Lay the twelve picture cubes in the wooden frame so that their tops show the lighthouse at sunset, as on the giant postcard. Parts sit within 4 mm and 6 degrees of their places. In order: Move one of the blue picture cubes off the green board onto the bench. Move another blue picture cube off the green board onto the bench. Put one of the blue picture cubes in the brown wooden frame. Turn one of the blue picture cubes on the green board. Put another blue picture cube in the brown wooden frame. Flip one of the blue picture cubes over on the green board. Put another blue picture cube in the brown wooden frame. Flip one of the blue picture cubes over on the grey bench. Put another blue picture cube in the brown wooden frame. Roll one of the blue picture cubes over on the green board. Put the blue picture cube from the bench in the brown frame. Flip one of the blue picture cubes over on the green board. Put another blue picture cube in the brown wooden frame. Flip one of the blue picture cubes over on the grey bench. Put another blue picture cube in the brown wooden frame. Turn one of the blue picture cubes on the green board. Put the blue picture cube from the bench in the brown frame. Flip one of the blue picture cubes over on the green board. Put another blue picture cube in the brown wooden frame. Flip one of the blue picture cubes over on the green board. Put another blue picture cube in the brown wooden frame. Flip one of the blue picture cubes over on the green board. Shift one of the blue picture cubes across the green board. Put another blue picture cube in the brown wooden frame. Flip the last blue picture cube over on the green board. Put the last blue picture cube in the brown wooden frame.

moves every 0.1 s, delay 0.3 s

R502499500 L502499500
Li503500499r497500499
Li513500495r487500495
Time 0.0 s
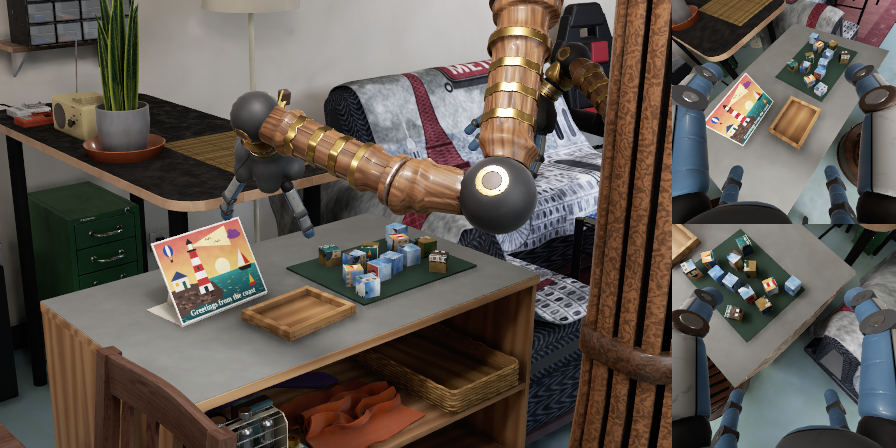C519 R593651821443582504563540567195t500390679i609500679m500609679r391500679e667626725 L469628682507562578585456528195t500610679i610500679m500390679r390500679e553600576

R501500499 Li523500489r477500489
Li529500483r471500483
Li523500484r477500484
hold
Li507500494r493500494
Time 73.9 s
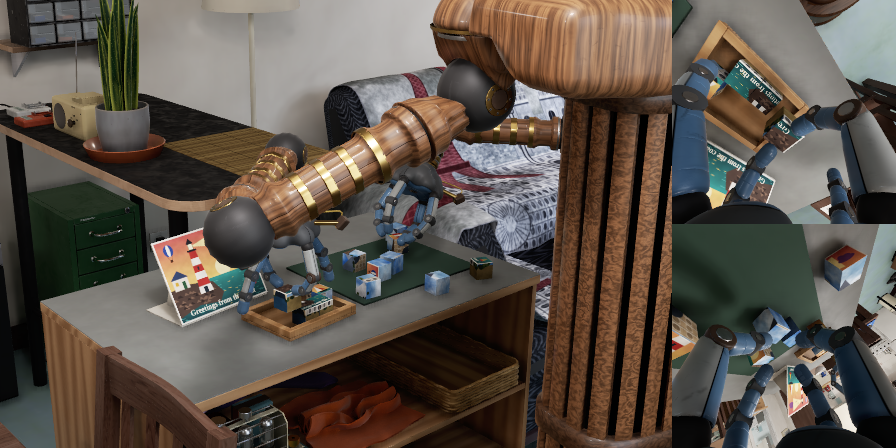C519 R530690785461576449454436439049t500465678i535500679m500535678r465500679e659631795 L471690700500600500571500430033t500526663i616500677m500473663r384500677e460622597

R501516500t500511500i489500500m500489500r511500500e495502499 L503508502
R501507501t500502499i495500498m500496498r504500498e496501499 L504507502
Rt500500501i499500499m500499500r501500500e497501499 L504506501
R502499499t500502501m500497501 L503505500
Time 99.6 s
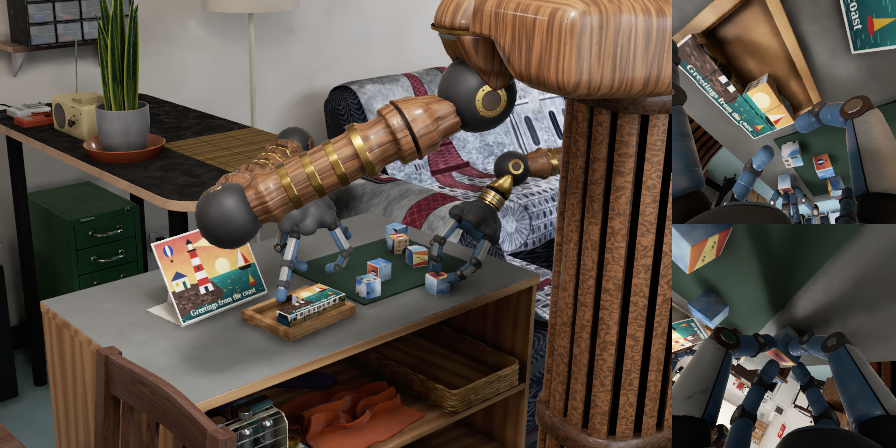C519 R555702756444574463556500417041t500469678i522500676m500530678r478500675e697630789 L487691734519598510410513541045t500532663i646500657m500467663r354500658e454627624

R509476500497510497500i503500501 L530490545508463475500
R517464501494519494500 L530492546503464479500
R521465502492524494500 L529497543498467486500e535537527
R520478502492524495500 L525502536492472494500e524524538
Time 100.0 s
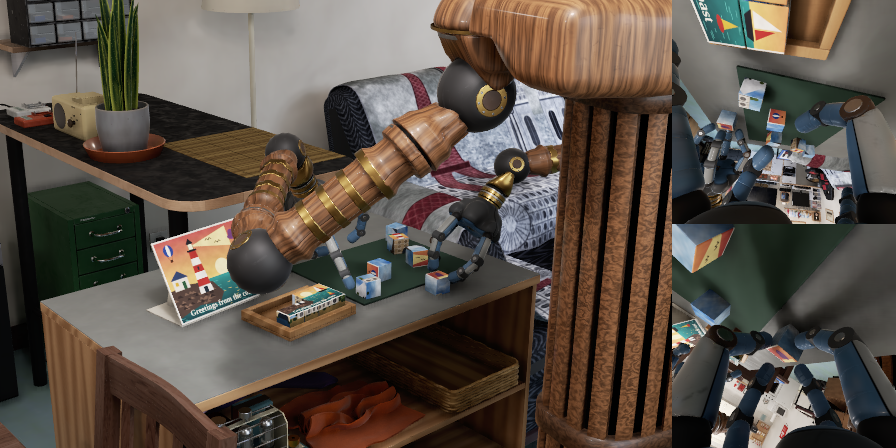C519 R556699756444575464554499416050t500465679i534500679m500535679r467500678e698629789 L499685755541582539413548490045t500532663i646500657m500467663r354500658e467647625

R518487501492523496500 L523505531487476498500
R515491501492520496500 L521506530485478500500e496495552
R510494500494513498500 L520508529485478501500e482478556
R507497500497508499500 L519508529485478501500e474463561
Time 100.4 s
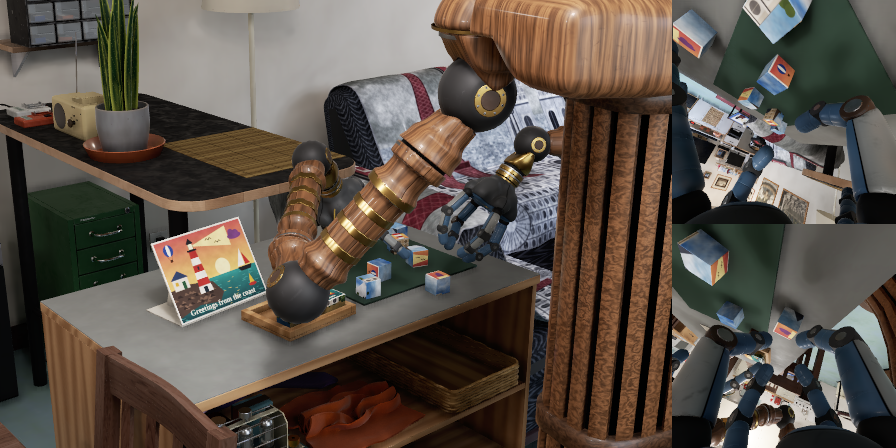C519 R564686758441576475524487404050t500465679i535500679m500535679r465500679e709627784 L510683774535576555440563451045t500532663i646500657m500467663r354500658e480662636

R505499499498507499500 L518507529484478501500e476456567
R503499499 L519507529484477500500e484453571
L519507530484476500500e494452573
R501499499500500500500 L519507531484475500500e510462571
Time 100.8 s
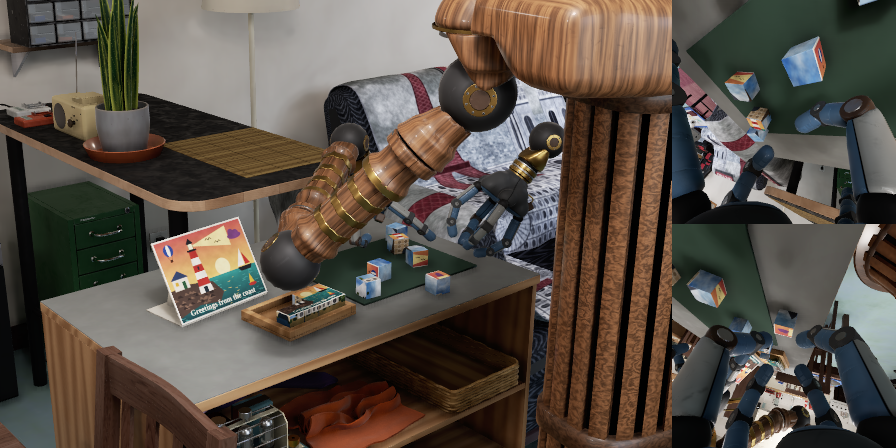C519 R568684759438577482501477403050t500465679i535500679m500535679r465500679e716631777 L518688787519588544463548420045t500532663i646500657m500467663r354500658e474654660

L519508530484475500500e522466570
L520508530484475501500e529466567
R500499499 L518507530485476501500e533465563
L514505523488481500500e531476547
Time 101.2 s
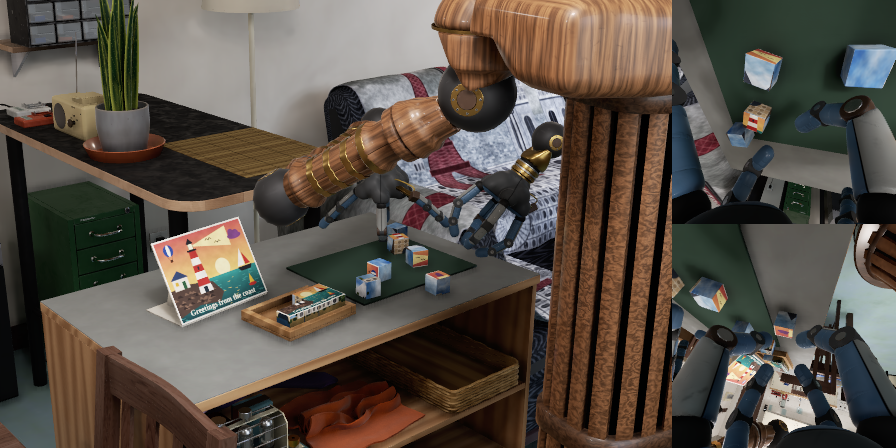C519 R569684759438577483497476403050t500465679i535500679m500535679r465500679e717633776 L525692800506597525497525403045t500532663i646500657m500467663r354500658e472635691

L509502515493487500500e525489529
L504501505497494500500
hold
L499499498501500500500
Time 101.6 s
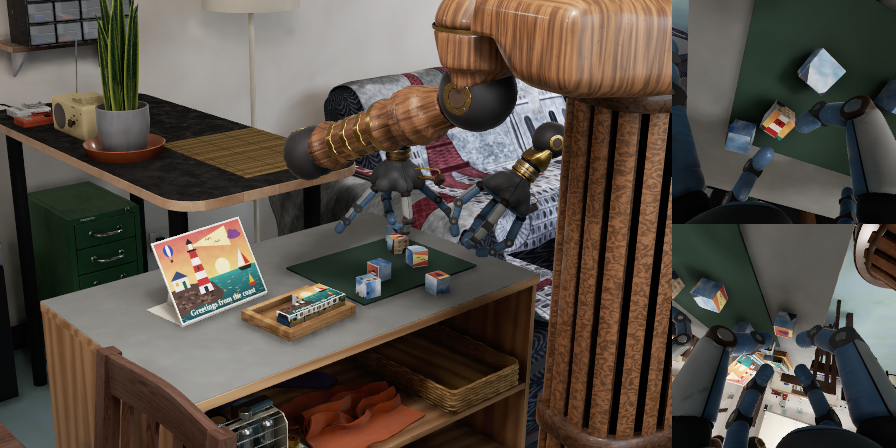C519 R570684759438577483497476403050t500465679i535500679m500535679r465500679e717633776 L533696812500600502531502405045t500532663i646500657m500467663r354500658e484622717

L499499499
hold
hold
L499500498
